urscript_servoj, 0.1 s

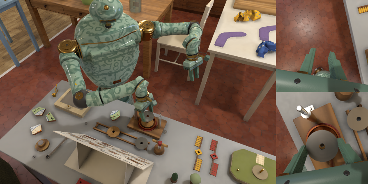R joints 86 9 -77 92 98 -111 85, 527 38 103, 23 12 -97, 49 -87 1, 68. L joints 85 78 -59 126 114 -112 94, 473 373 202, 34 8 -94, 21 -98 0, 30. Torso joints 227. Base. Camera 1106 -294 1008, -61 29 -73, 44 90 -1
servoj([1.5030, 0.1589, -1.3424, 1.6124, 1.7098, -1.9408, 1.4893]) # right
rq_move(96) # right
servoj([1.4819, 1.3638, -1.0330, 2.1906, 1.9889, -1.9608, 1.6364]) # left
rq_move(185) # left
set_torso([0.227])
set_base([0.000, 0.000, 0.0000])

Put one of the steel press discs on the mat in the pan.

servoj([1.4832, 0.1580, -1.3528, 1.6157, 1.6721, -1.9261, 1.4852]) # right
rq_move(119) # right
